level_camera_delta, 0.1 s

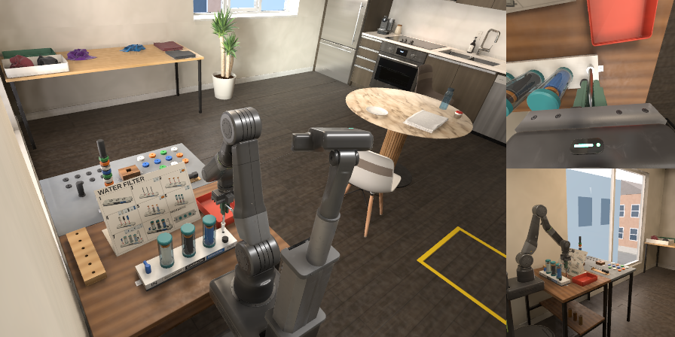R -50 967 1084, 0 100 0, 80 0 60, 10. Base. Camera 1141, 4 56 83, 100 -8 0

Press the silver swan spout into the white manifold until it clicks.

R500502500497500498490
